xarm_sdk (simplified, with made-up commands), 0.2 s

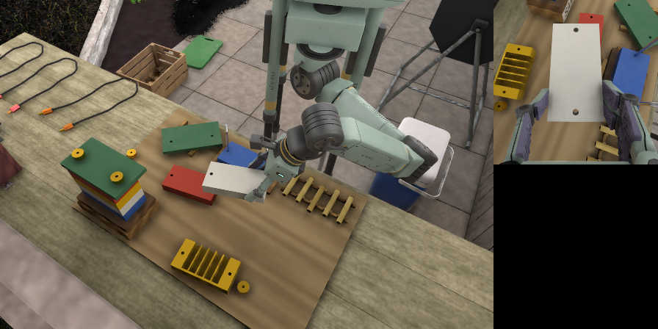R 623 -100 154, 0 -49 -87, -100 1 -1, 74. Base. Camera 1076 -22 824, -59 -13 -80, -21 98 0
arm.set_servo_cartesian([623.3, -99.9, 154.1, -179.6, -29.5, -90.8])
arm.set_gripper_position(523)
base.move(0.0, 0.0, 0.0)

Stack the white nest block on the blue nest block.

arm.set_servo_cartesian([584.6, -96.1, 195.1, -179.6, -29.5, -96.8])
arm.set_gripper_position(456)
base.move(0.0, -0.1, 0.0)
